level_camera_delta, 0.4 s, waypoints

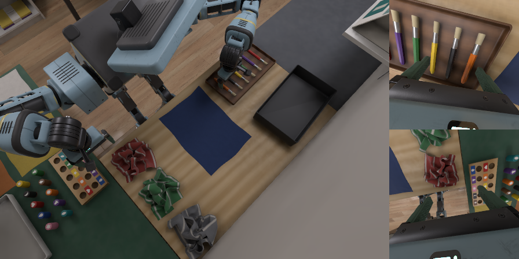R -334 764 182, 0 100 0, -71 0 -70, 110. L 167 956 598, 12 98 13, -68 18 -71, 110. Base. Camera 1004, 0 94 33, 100 0 0

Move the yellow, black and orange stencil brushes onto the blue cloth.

R500500500 L500516500500500500500
